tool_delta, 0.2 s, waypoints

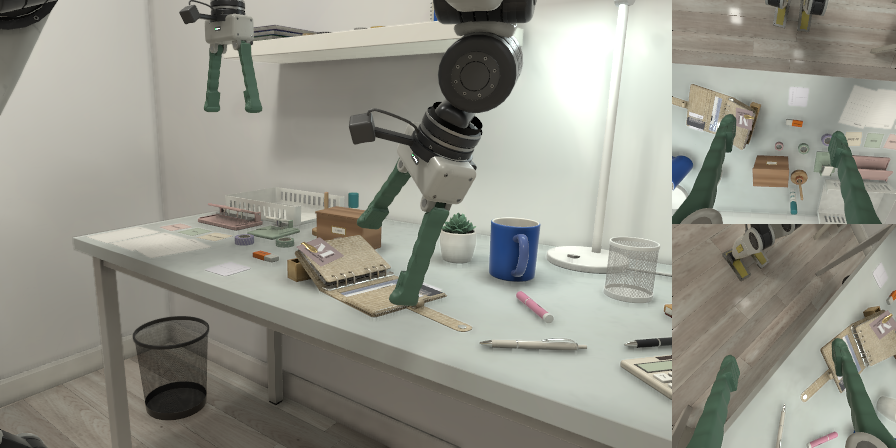R 63 181 630, -32 87 37, -24 -45 86, 124. L -202 0 1044, 0 100 0, -71 0 70, 124. Camera 346, 0 22 98, 100 0 0

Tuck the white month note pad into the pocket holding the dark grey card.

R506526526494505500500 L500500500
